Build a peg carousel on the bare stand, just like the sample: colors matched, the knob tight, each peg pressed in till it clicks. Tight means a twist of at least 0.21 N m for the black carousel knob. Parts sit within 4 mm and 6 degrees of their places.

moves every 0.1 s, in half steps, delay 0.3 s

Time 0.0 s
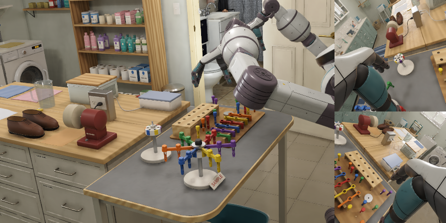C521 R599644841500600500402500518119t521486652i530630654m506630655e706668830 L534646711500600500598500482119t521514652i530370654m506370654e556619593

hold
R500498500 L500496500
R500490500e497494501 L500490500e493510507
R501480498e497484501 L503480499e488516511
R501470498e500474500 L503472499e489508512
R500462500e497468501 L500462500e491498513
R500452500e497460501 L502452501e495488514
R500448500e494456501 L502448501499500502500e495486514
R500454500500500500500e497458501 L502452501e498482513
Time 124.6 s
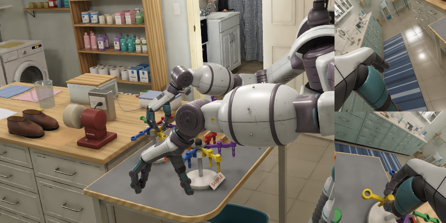C521 R469695714493600506403495478010t522540653i534570654m509573655e601669757 L476657514500600500594500465119t521514652i530370654m506370654e599588450

Rt500512497i498495499
Rt500506498i499498499m500496498
R500502500t500499500i501500500m500501500
Ri501500500
Ri500501500m500501500
Rt500499500i499501500m500501500
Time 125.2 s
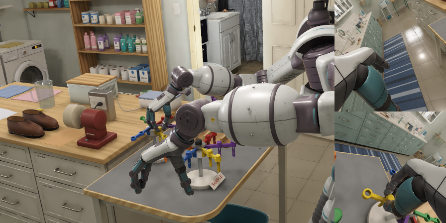C521 R469695714493600506403494478011t522540653i534570655m509573655e601670757 L476657514500600500594500465119t521514652i530370654m506370654e599588450

Rt500498500i500503500m500502500
Rt500494500i500507500m500507500
Rt500492500i500513500m500510500
R500492500t500490500i499513500m500511500
R500482500t500490500i500512500m500510500
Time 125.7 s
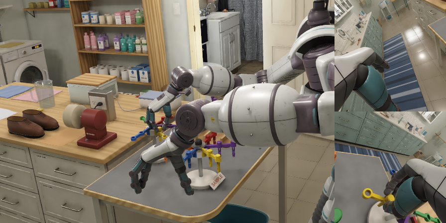C521 R469695714493600506403494478016t522538653i534572655m509575655e601670757 L476657514500600500594500465119t521514652i530370654m506370654e599588450

R500462500t500489500i500511500m500510500
R500446500t500489500i500511500m500510500
R500444500m500508500
R500456500t500497500
R500474500
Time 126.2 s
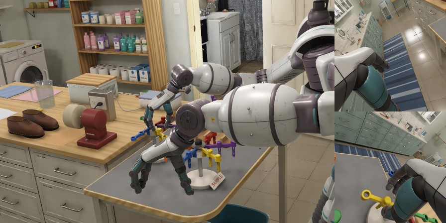C521 R469692714493600506403494478046t522524653i534590655m509591655e600669757 L476657514500600500594500465119t521514652i530370654m506370654e599588450

Ri500501500
R500498500
hold
hold
hold
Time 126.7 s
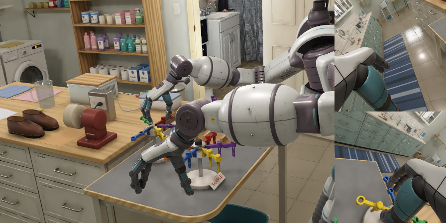C521 R469682714493600506403494478060t522517653i534598655m509599655e598665758 L476657514500600500594500465119t521514652i530370654m506370654e599588450

hold
Rt500495501i499506501m500503500
Rt500485501i498516502m499512501
Rt500477500i497526500m498523501
Rt500475498i497524498m497526500
Rt500483497m497519498
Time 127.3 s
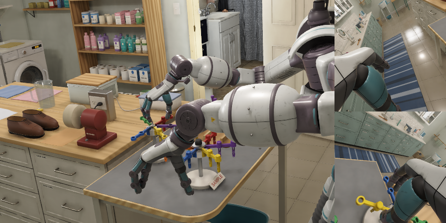C521 R469682714493600506403494478066t521514654i533602655m509600655e598665758 L476657514500600500594500465119t521514652i530370654m506370654e599588450

Ri499505498
hold
hold
hold
hold
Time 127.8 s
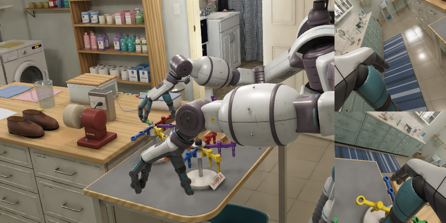C521 R469682714493600506403494478119t521487652i530626655m506629654e598665758 L476657514500600500594500465119t521514652i530370654m506370654e599588450

hold
R514504512501496498500t500504501i500503499m500499500
R532510527501494498500t500510501i500499499m500495500
R558516553499490497500t500513501i500496499m500492500
R580522570498486499500t500513500i500494499m500490500e596478552
R595524583498482499500t500511500i500494498m500489500
R600530587499482497500t500511500i500494499m500489500
